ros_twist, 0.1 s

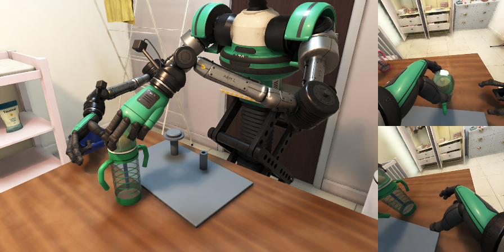R 658 -104 61, 0 79 -62, 100 0 0, 82, tips 15 -2 124, 24 95 126, 6 96 125, -10 40 66, -21 39 60. L 658 70 182, 18 -48 -86, -92 -38 1, 61, tips 16 -9 125, 24 -84 126, 6 -85 125, -10 -43 56, -22 -42 51. Base. Camera 920 577 461, -62 -66 -42, -73 69 -1

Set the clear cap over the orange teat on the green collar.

right_twist: {linear: {x: 0.000, y: 0.000, z: 0.000}, angular: {x: 0.00, y: 0.00, z: 0.00}}
right_gripper: {position: 0.082}
right_thumb: {thumb_x: 0.000, thumb_y: 0.000, thumb_z: 0.000}
right_index: {index_x: 0.000, index_y: 0.000, index_z: 0.000}
right_middle: {middle_x: 0.000, middle_y: 0.000, middle_z: 0.000}
right_ring: {ring_x: 0.000, ring_y: 0.000, ring_z: 0.000}
right_little: {little_x: 0.000, little_y: 0.000, little_z: 0.000}
left_twist: {linear: {x: 0.000, y: 0.000, z: 0.000}, angular: {x: 0.00, y: 0.00, z: 0.00}}
left_gripper: {position: 0.046}
left_thumb: {thumb_x: 0.004, thumb_y: 0.031, thumb_z: 0.009}
left_index: {index_x: 0.002, index_y: -0.016, index_z: 0.000}
left_middle: {middle_x: 0.000, middle_y: -0.018, middle_z: 0.005}
left_ring: {ring_x: 0.000, ring_y: 0.000, ring_z: 0.000}
left_little: {little_x: 0.000, little_y: 0.000, little_z: 0.000}
cmd_vel: {linear: {x: 0.000, y: 0.000}, angular: {z: 0.00}}
